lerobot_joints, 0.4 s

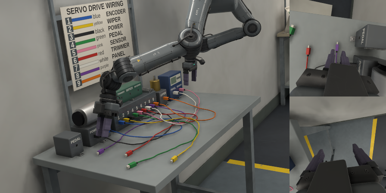R joints -39 4 -7 121 12 -76 13, 222 -238 847, 9 -2 -100, -29 -96 -1, 94. L joints 1 45 15 63 -41 -53 90, 405 720 893, 16 38 -91, 92 -39 0, 22. Torso joints 578. Base. Camera -197 2014 1411, 29 -92 -27, -96 -27 -11
{"right_j1.pos": -38.9, "right_j2.pos": 4.1, "right_j3.pos": -6.6, "right_j4.pos": 120.9, "right_j5.pos": 11.8, "right_j6.pos": -76.3, "right_j7.pos": 13.1, "right_grip.pos": 100, "left_j1.pos": 1.3, "left_j2.pos": 44.8, "left_j3.pos": 15.4, "left_j4.pos": 62.8, "left_j5.pos": -41.1, "left_j6.pos": -53.1, "left_j7.pos": 89.8, "left_grip.pos": 23, "t1.pos": 577.5, "forward.pos": 0.0, "left.pos": 0.0, "turn_left.pos": 0.0}

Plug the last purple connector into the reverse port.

{"right_j1.pos": -38.9, "right_j2.pos": 4.0, "right_j3.pos": -6.5, "right_j4.pos": 120.9, "right_j5.pos": 11.8, "right_j6.pos": -76.3, "right_j7.pos": 13.1, "right_grip.pos": 100, "left_j1.pos": 6.6, "left_j2.pos": 44.6, "left_j3.pos": 11.0, "left_j4.pos": 54.1, "left_j5.pos": -34.9, "left_j6.pos": -50.7, "left_j7.pos": 86.5, "left_grip.pos": 23, "t1.pos": 577.5, "forward.pos": 0.0, "left.pos": 0.0, "turn_left.pos": 0.0}
